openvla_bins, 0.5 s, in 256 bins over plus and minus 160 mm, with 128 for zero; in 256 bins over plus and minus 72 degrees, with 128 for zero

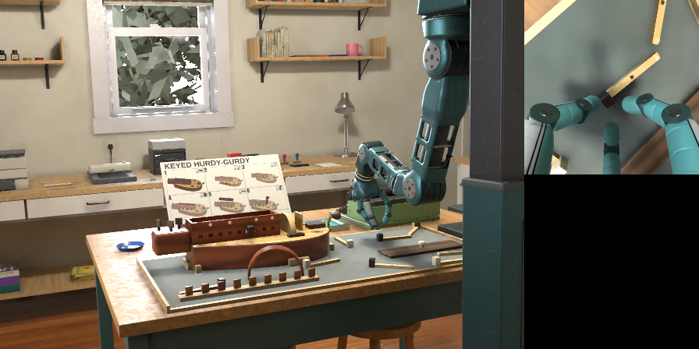R 363 151 1894, 35 92 20, 62 -7 -78, 29, tips 0 -23 153, 20 11 152, -20 11 153. Base. Camera 503, -3 -99 -14

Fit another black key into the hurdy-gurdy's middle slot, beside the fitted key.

130 156 132 128 121 127 50 128 128 128 128 128 128 128 128 128 128 128 128
